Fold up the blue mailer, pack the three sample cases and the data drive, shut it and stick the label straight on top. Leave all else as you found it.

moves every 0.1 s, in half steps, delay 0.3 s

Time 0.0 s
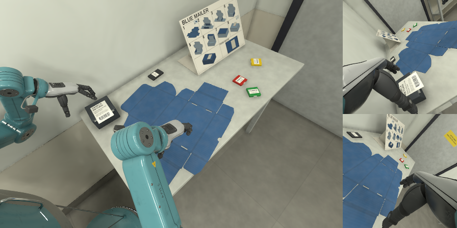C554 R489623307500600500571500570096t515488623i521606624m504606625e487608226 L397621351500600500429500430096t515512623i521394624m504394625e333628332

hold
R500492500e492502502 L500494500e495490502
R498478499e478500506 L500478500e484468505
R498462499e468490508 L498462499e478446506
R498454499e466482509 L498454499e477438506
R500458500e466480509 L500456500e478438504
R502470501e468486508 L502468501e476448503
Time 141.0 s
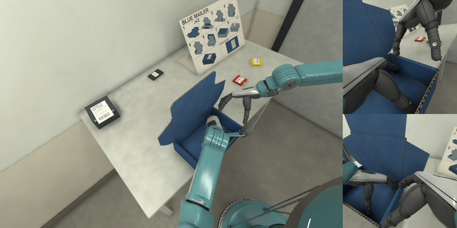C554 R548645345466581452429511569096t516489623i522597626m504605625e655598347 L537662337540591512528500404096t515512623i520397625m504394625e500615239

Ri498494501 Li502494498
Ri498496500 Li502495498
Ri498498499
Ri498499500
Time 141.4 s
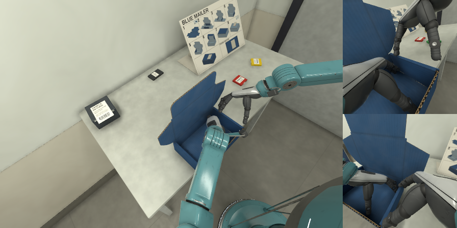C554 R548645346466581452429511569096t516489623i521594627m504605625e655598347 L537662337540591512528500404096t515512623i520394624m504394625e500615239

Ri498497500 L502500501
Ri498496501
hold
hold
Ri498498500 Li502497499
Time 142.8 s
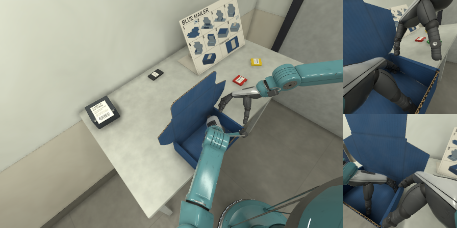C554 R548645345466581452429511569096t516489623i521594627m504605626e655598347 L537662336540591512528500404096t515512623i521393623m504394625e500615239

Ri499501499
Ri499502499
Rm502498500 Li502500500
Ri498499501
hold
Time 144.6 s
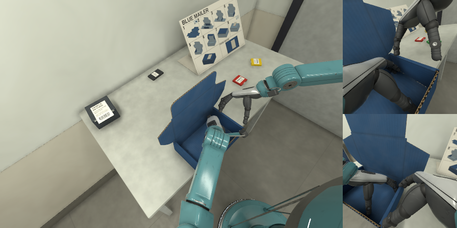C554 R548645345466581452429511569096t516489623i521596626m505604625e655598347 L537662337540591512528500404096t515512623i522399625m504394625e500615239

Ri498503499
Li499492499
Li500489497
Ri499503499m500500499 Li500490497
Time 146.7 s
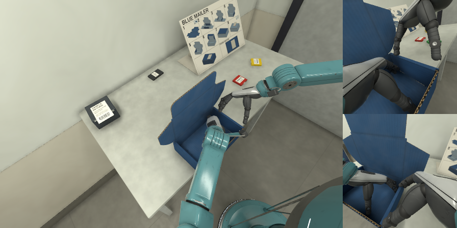C554 R548645346466581452429511569096t516489623i520596627m504605625e655598347 L537662336540591512528500404096t515512623i521393624m504394625e500615239

Li503499500
Ri499496501
Ri499495501
Li502500500
Ri499495501
Ri499495501
Ri499495501
Ri499494501 Li502500500
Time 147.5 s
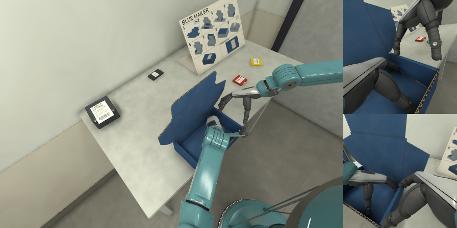C554 R548645346466581452429511569096t516489623i521596626m504605625e655598347 L537662337540591512528500404096t515512623i521394624m504394625e500615239

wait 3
Li501501500
Ri499496500 Li501502500
Li501503501
Ri499498500 Li501505501
Rt500502501i499496501m500497500
Rt500499500i499498501m501501500 L500508496i500505501
Ri499499500 L501518489i500504501
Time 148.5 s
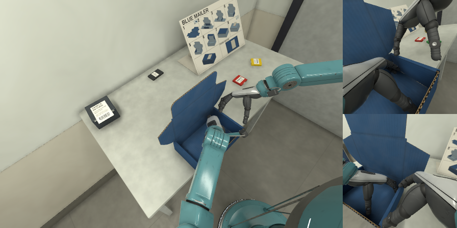C554 R548645346466581452429511569096t516489623i521594627m504605625e655598347 L537662337540591512528500404096t515512623i522396624m504394625e500615239

R505502496496498498500m500503500 L501520489i499503501
R508498493493498496500i499500500 L500516491i499495500
R511486492490498497500i499498501 Li499492499m500501501
R510476494484496500500 L500514496
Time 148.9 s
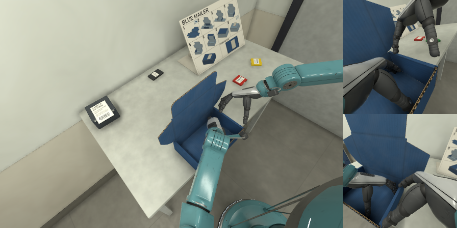C554 R548645345466581452429511569096t516488623i521595627m504605625e655598347 L537664335540591512528501404096t515512623i522402626m504393625e500616238

R504476497477498508500i500508498 Li500497499m499503502
R496484500475500512500i501511497
R494500499480500512500i501511497 Lm498503502
R491516495485500510500 Lt500501500m498504502
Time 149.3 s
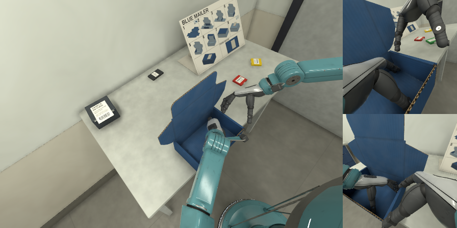C554 R550642343467576443427518566096t516488623i520593627m504607625e656597348 L537665335540591514528502404096t515511623i521396625m505392624e500617236

R493530496490500506500
R498542499 Lm498504501
R501554494
R501560494m497503501 Lt501502500m498505501
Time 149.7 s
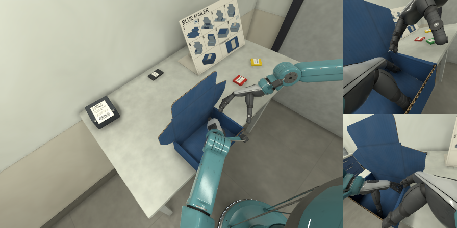C554 R548641343460564435426520564096t516488623i521606624m505605625e657598347 L537664335539591514528503404096t515512623i521395625m505392625e500617236

R504556493m494505501
R505552491m491508502 Lt501503499m498506501
Rm489509502 Lm498507501
Rm487510502
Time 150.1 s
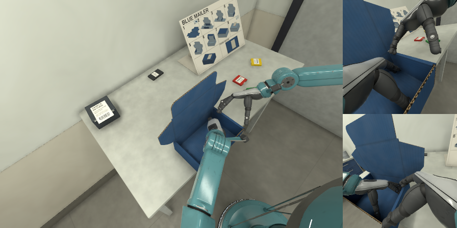C554 R548645343456563436425514565096t516488623i524604625m513601624e657601345 L537665335539591514528503404096t515511623i521395625m504391625e500617236

Ri498502500m485511502 Lt501504499m499508502
R495504504498500499500t499505501i498497501m484506502 L496504503500500500500
Rm482500501 Lt501503499m498508502
Lt501500500m498507501
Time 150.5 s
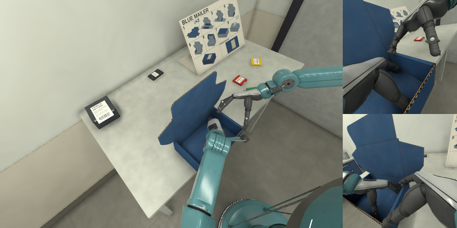C554 R548646343455563437425512565096t516488623i524604625m514601624e657602345 L537665335539591514528503404096t514511623i521395625m504391625e500617237

Ri499499500m489500498 L498508499t499498501m497505501
Rm492500498
Rm493499498 Lt498497501
hold
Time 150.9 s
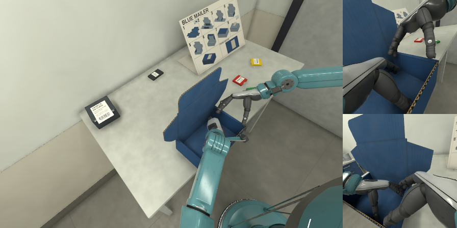C554 R546645343455563437424510565095t515493624i522601626m502603627e657602345 L537664335539591515527504404096t517515622i521395625m504395626e500617236

Lt498496501m498503500
R506500506t500495499i500508498m494506499
R505478507m494507499
R514460512499504488500m497507499 Lm499502501
R529454518503504477500m500505499 Lm499501500
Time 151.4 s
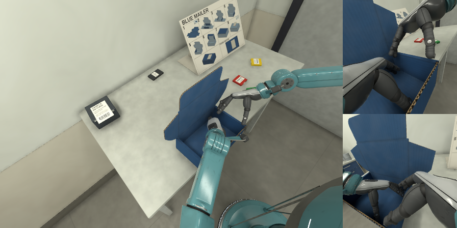C554 R546645343455563437424511564092t515493624i521598627m500602625e657602345 L537664335539591515527504404096t516514622i521395625m504395626e500617236

R550456525508502473500i500503499m503501500 L490494493493500501500t500501500
R572460535515500476500m506498501 L474472481485504506500m499500500
R582466538517500484500m506497501 L461446475480504512500m500499500
R579474531 L459432471476502519500m501497500
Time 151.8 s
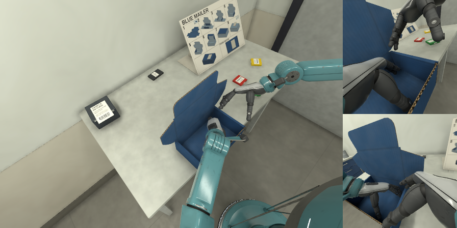C554 R550638345460567438427517566096t515488623i521603625m496609625e659597347 L537664336539591515527504404096t515511623i521395625m503396626e500617236

R557484521m503498500 L465438477477502522500
R526494512m501499500 L478460486484500517500
L489482494492500507500
hold
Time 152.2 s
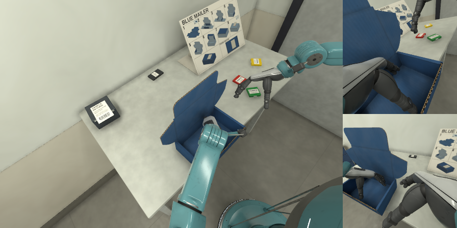C554 R566631352468577445429519568096t515488623i521606624m503607625e670586346 L530655330531595502525493404096t515512623i521395625m503395626e494610238

R500500500 L498498499
hold
hold
hold
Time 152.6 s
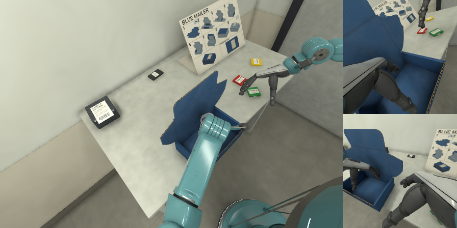C554 R569630354468577444429519568096t515488623i521606624m504606625e673584345 L527649328525597495526488404096t515512623i521395625m504394626e492605240

hold
R501500498
R502500496
hold
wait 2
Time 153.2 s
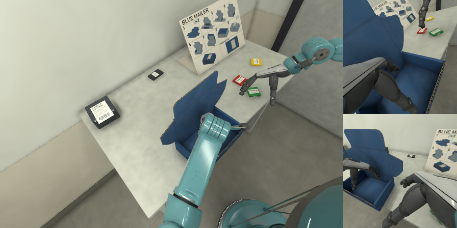C554 R570630354468577444429519568096t515488623i521606624m504606625e673584345 L527649328525597495526488404096t515512623i521395625m504394626e492605240

L503500499499480511500
L507500499498458520500
L509498500499448522500e529502534
L507500504499448522500
L503500506498448524500
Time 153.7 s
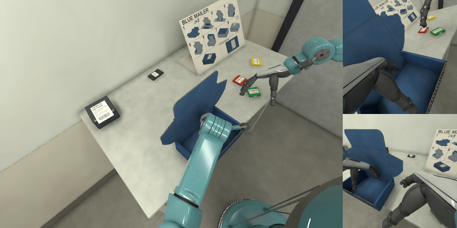C554 R570630353468577444429519568096t515488623i521606624m504606625e673584345 L526649328522597495531488406096t515512623i521395625m504394626e492605241

L502508508498452524500
L495534513508470523500
L485560519514488521500
L470548529510498515500
